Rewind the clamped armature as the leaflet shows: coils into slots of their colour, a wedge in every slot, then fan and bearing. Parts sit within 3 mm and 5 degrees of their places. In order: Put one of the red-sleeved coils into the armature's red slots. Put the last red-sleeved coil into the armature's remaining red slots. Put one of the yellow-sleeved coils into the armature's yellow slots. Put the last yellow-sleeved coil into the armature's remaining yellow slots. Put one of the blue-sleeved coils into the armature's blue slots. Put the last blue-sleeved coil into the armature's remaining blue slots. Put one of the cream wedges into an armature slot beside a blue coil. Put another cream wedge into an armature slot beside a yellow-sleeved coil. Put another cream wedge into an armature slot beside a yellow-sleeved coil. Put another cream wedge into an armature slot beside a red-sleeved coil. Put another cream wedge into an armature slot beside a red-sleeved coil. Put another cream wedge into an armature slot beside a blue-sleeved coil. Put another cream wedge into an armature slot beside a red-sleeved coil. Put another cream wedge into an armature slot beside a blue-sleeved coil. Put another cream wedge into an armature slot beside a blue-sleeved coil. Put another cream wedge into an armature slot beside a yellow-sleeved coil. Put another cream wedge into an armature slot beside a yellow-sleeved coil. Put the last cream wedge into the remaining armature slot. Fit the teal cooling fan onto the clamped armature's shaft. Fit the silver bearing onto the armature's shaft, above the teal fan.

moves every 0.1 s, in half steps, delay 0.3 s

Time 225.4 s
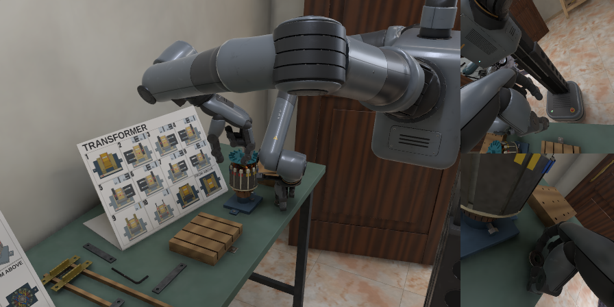C526 R540681529500600500505500600013t517525607i526566609m506543570r487540562e559571561 L502601448500600500400500496020t517479624i526428625m506456575r487460567e528534385

Rm500500497r500501498
hold
hold
R501492502m500501498r500501499
R501476502
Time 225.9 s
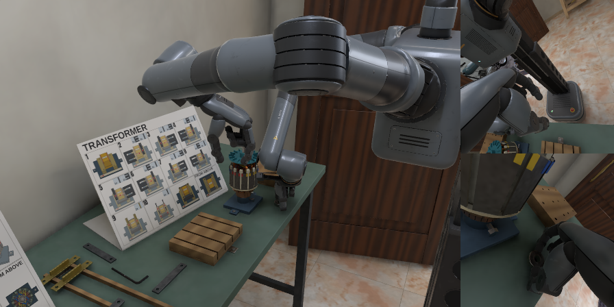C526 R540681529500600500505500600013t517525608i526566609m506544565r487541558e559571561 L502601448500600500400500496020t517479624i526428625m506456575r487460567e528534385

R500452500
R499428498
R499408498
R499392498
R500386500
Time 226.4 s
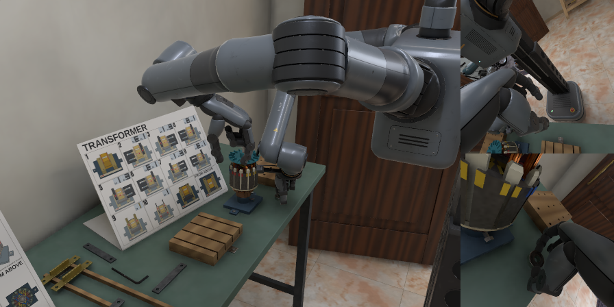C526 R540673529500600500505500600013t517525608i526566609m506545563r487542557e559567562 L502601448501600500400501496020t517479624i526428625m506456575r487460567e528534385

R500386500
R502386499
R497388499
R475402499
R446418500
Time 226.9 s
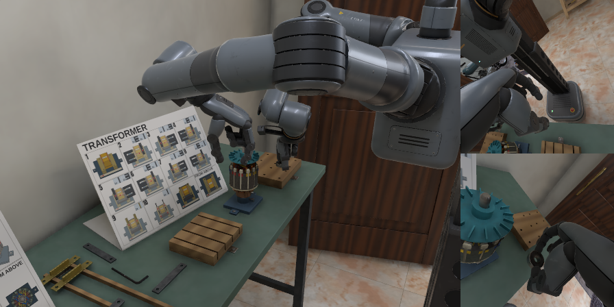C526 R540643529500600500505500600013t517525608i526566609m506545563r487542557e563547569 L502601448501600500400501496020t517479624i526428625m506456575r487460567e528534385

R416454501
R396488503
R403514503500498500500
R421526503500498500500
R453530502
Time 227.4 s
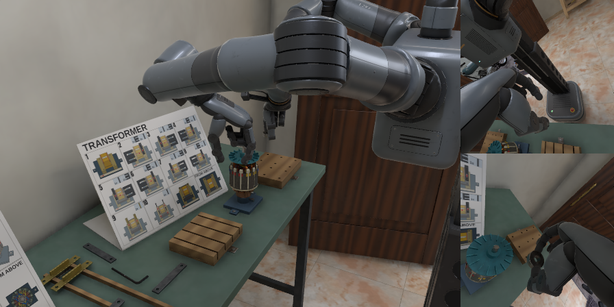C526 R526623529500600500505500600013t517525608i526566609m506545563r487542557e567534570 L502601448500600500400500496020t517479624i526428625m506456575r487460567e528534385

R482528502
R498518501
hold
hold
hold
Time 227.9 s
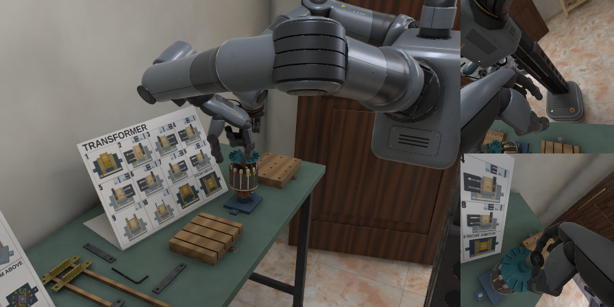C526 R511629530501600500504500600013t517525608i526566609m506545563r487542557e561540564 L502601448500600500400500496020t517479624i526428625m506456575r487460567e528534385

hold
R498502501
R498504501499500498500
R500506500
R500510500
R500512500
